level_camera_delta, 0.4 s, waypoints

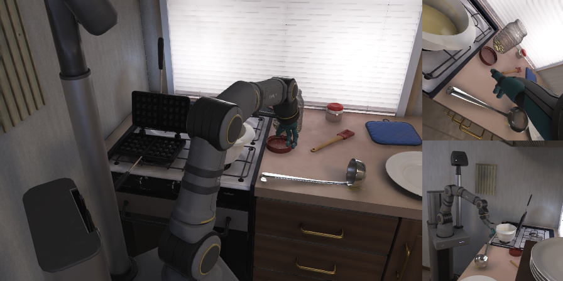R 202 609 931, -1 95 -30, 46 27 85, 0, tips 54 81 67, 20 67 88, 4 71 93. Camera 730, -1 52 85, 100 3 0

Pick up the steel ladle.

R490505518498490493500t500500500m500500500
